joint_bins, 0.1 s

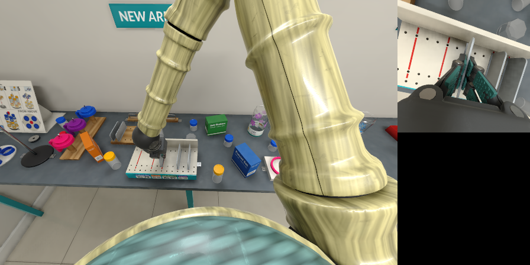R joints 135 -2 38 127 -98 -40 -44, 578 34 94, 36 -11 -92, -29 -96 0, 3. Torso joints 654. Base. Camera 128 -21 682, 66 -18 -73, -26 -96 0

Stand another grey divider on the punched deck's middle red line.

128 128 128 128 128 128 128 0 128 128 128 128
